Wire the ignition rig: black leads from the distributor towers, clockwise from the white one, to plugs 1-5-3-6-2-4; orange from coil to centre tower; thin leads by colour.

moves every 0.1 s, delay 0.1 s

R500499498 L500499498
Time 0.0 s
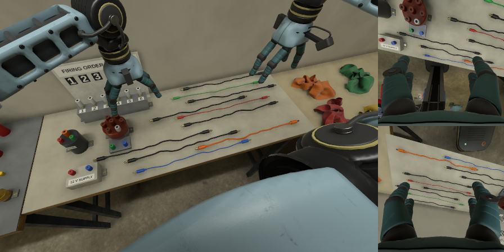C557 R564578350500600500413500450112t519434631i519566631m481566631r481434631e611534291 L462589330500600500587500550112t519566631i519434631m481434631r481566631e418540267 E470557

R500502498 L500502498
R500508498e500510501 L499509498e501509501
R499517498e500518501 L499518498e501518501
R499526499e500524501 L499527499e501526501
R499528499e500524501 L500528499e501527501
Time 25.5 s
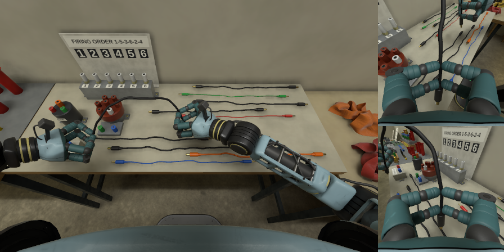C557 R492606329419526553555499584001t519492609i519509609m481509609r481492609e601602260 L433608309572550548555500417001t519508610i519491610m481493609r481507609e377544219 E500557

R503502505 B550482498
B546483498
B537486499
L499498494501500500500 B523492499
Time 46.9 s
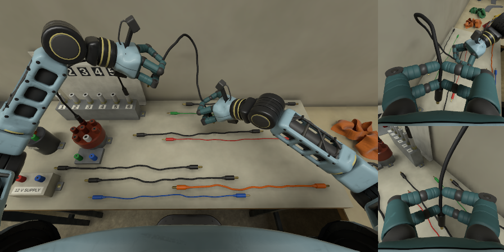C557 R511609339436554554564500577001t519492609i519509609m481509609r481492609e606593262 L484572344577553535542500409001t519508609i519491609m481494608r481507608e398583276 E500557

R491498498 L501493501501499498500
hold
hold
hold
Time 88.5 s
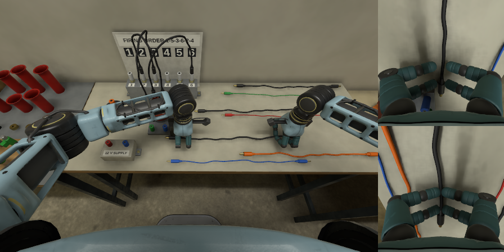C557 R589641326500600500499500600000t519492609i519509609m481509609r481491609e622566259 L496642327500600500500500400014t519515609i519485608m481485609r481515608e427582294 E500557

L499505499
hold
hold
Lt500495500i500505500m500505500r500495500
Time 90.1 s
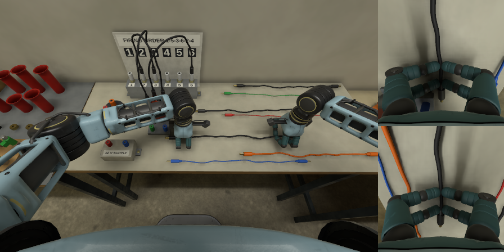C557 R589641326500600500499500600000t519492609i519509609m481509609r481491609e622566260 L496645327500600501499501400001t519508609i519491609m481491609r481509609e427583294 E500557

hold
R499494499 L499495499
R499487500501499501500 L500488499500500499500
R498474502501500502500 L501474500500500495500e493490504
R496464506500501504500 L503465500500500491500
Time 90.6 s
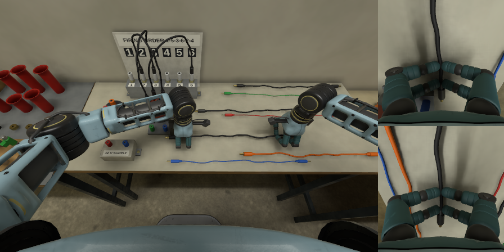C557 R589639326500600500498500600000t519492609i519509609m481509609r481491609e622566259 L496643327500600501499501400001t519508609i519491609m481491609r481509609e427583294 E500557

R495461510500502507500 L505463500499500485500
R492465514500502510500i500488490r500512490 L508467501499499481500
R487472518500504511500t500509493i500487490m500487490r500513490 L508473502500498478500
R480477521500506512500 L506478502501495478500
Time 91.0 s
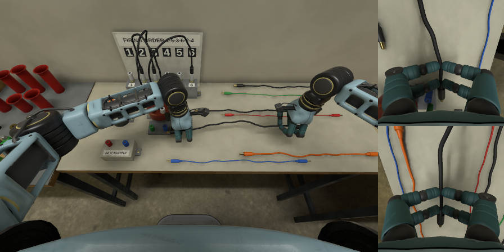C557 R587627330491600500501500600000t519492609i519508609m481509609r481491609e622563259 L499631327518598500500500400001t519508609i519491609m481491609r481509609e421580294 E500557

R471480523501508513500e491503519 L504481501501493478500
R463482525502510513500i500487489m500487489r500513489e489504521 L502483501501490479500
R456484525502511513500 L499484501502489480500
R452485526502513513500 L498485501502487482500
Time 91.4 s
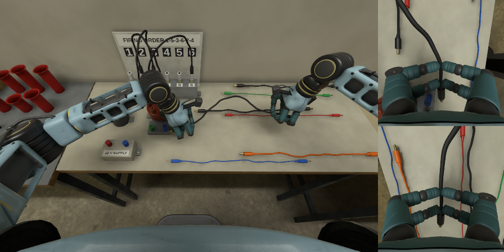C557 R577620338476597503511500599000t519492609i519508609m481509609r481491609e620564265 L501624328542591504509500400001t519508609i519491609m481491609r481509609e413582289 E500557

R449486526503514513500 L497486500503486482500
R448486526504514514500 L496487500503485483500
R448485523505514514500 L494488500504485483500
R448484519505514515500 L492488500505486482500
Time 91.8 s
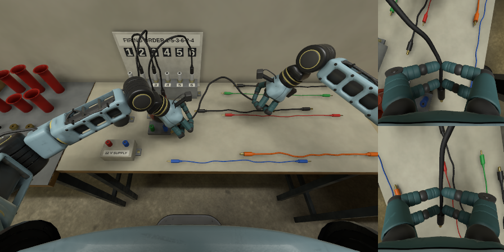C557 R560615348463592510526500596000t519492609i519508609m481509609r481491609e615567272 L501619329558580516526500403001t519508609i519491609m481491609r481509609e405585281 E500557

R450482514506514516500 L489489500507488481500
R452481510507513517500 L486490499508489481500
R456479504509512517500e500505498 L483491499508491481500
R459478499510511518500e504504493 L481493499508492481500e474493468
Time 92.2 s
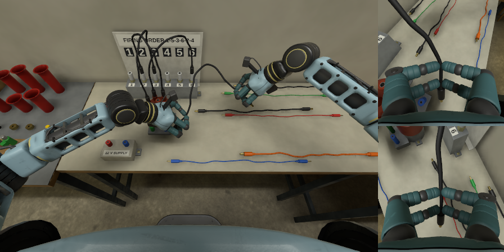C557 R542609354449583523542500591000t519492609i519508609m481509609r481491609e611570276 L497615329571564531540500408001t519508609i519491609m481491609r481509609e396587271 E500557

R464477493511510518500 L479494500509494481500
R467477490511509519500 L478494500510495482500
R469477490512509519500 L478494500510495482500
R469479494512508519500 L479494501510494483500
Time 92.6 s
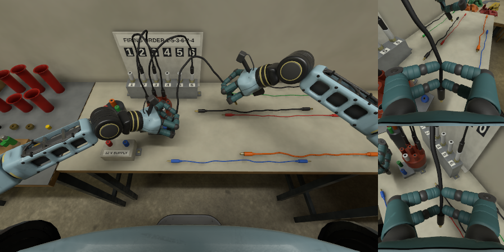C557 R530601353437567540553499585000t519492609i519508609m481509609r481491609e613572273 L491612330580543542546500411001t519508609i519491609m481491609r481509609e388584260 E500557

R468482500512508518500 L481494503510491484500
R467486506513507518500 L484493505510489485500e498508477
R466489513513507518500 L487491505509487486500e504520473
R467492519514506518500 L490490506509485487500e509526474
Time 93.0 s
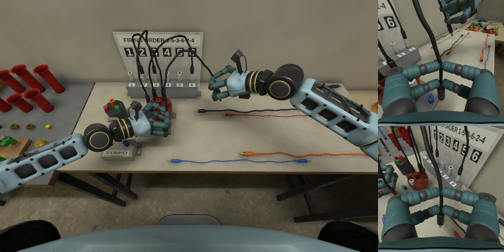C557 R518595354429546554561499580000t519492609i519508609m481509609r481491609e613576271 L484610332582522554555500416001t519508609i519491609m481491610r481509609e383581253 E500557

R467495526514506517500 L494488506509482488500e504511490
R467497530514506515500 L496487508509481490500e503504502
R466499533512505513500 L497487510508479492500e504503509
R466500533511504512500 L498487513507479494500
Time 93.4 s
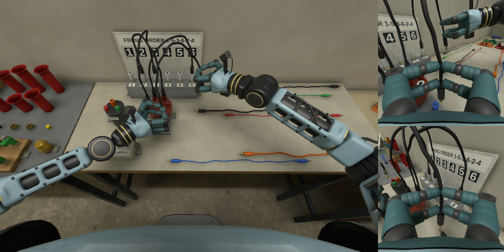C557 R507592363427522564566500575000t519492609i519508609m481509609r481491609e604586274 L482605335570505571571499429001t519508609i519491609m481491610r481509609e385586248 E500557

R465500533510503510500 L499486516506478496500
R466500532508502508500 L500485519504477498500
R466499531506500506500 L501485522502477499500
R466498530504499504500 L502486525500477500500
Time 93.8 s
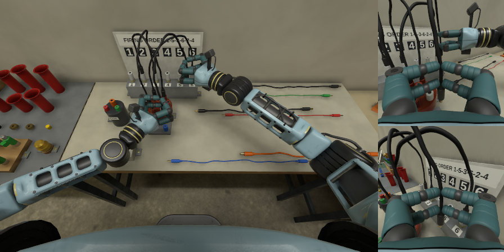C557 R495591375426506568568500574000t519492609i519508609m481509609r481491609e589592281 L481600341550497587587499450001t519508609i519491609m481491610r481509609e389590252 E500557

R467499529503498503500 L502488527498478501500
R467499528502498502500 L502491528497480501500
R471500526 L502495526498484501500
R474500523501499500500 L502499523499488500500
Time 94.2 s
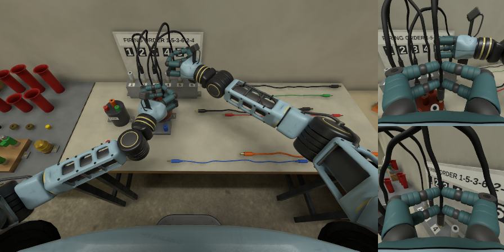C557 R482591384424500565565500576000t519492609i519508609m481509609r481491609e578584292 L481597351526499596596499474001t519508609i519491609m481491610r481509609e399598259 E500557

R481500517 L501502517499493500500
R487499511 L501502511
R494499505 L501502505
hold
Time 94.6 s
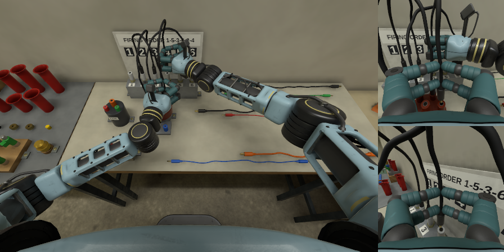C557 R476592390424500565565500576000t519492609i519508609m481509609r481491609e568575298 L481598357518500598598499482001t519508609i519491609m481491610r481509609e406601263 E500557

hold
hold
hold
hold
